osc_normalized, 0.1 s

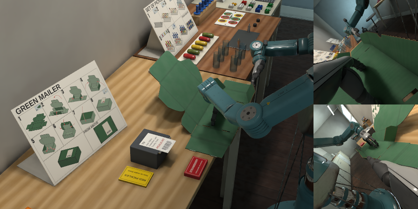R 301 -212 916, -87 46 -18, 49 81 -33, 27, tips 55 104 74, 27 142 97, 4 150 106. L 463 73 866, 1 -2 -100, -2 100 -2, 96, tips 16 9 122, 22 -106 124, 4 -106 125. Base. Camera 68 1526 1912, 35 -75 -55, -91 -42 0

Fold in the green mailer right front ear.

[0.055, 0.067, 0.015, 0.000, 0.000, 0.000, 0.42, 0.000, 0.000, 0.000, 0.000, 0.000, 0.000, 0.000, 0.012, -0.012, 0.000, 0.000, 0.000, 0.000, 0.000, 0.000, -0.77, 0.000, 0.000, 0.000, 0.000, 0.000, 0.000, 0.000, 0.000, 0.000, 0.000, 0.000, 0.000]
